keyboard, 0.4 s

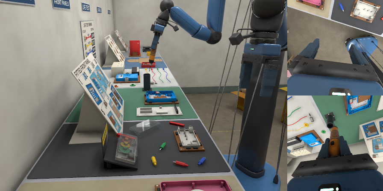R 55 157 1320, -32 95 3, -12 0 -99, 29. L 310 196 618, -8 99 -9, -12 8 99, 94. Base. Camera 1227, -1 32 95, 100 2 0

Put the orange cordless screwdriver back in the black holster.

R> a16 f13 w24 l2 x28
